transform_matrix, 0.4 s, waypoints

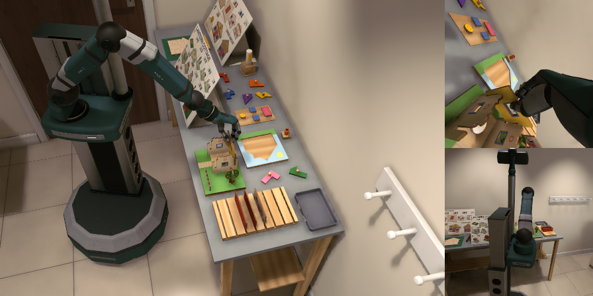R 58 634 911, 30 20 -93, -40 91 7, 0, tips 16 40 124, 21 53 125, 4 53 125. Base. Camera 1097 700 2072, -65 -6 -76, -11 99 1
matrix: -0.866 -0.404 0.296 0.058 -0.356 0.912 0.203 0.634 -0.352 0.070 -0.933 0.911; gripper: 0.000; thumb: 0.016 0.040 0.124; index: 0.021 0.053 0.125; middle: 0.004 0.053 0.125
base: 0.000 0.000 0.000

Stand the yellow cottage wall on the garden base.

matrix: -0.865 -0.404 0.296 0.058 -0.356 0.912 0.203 0.633 -0.353 0.071 -0.933 0.907; thumb: 0.020 0.071 0.108; index: 0.019 0.031 0.114; middle: 0.005 0.043 0.119
